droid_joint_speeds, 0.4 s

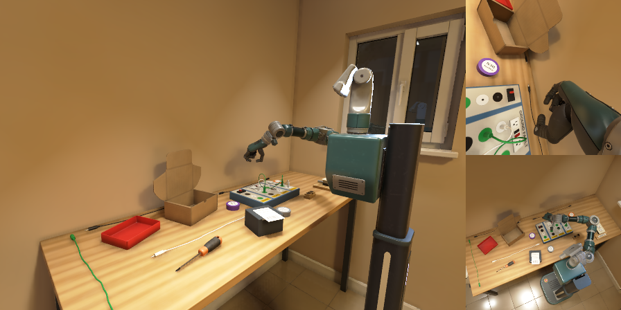R joints 96 42 -85 111 63 -70 26, 573 -54 212, 24 -23 -94, 75 67 3, 12, tips 18 28 106, 18 67 108, 6 44 74, -10 40 66, -21 39 59. Torso joints 673. Base. Camera -202 918 453, 68 -71 -16, -72 -70 2

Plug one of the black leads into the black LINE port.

[-0.13, -0.23, 0.03, -0.56, 0.24, 0.16, 0.26, 0.87, 0.000, 0.000, 0.000, 0.000, 0.000, 0.000, 0.000, 0.000, 0.000, 0.000, 0.000, 0.000, 0.000, 0.000, 0.000, -0.002, 0.000, 0.000, 0.000]
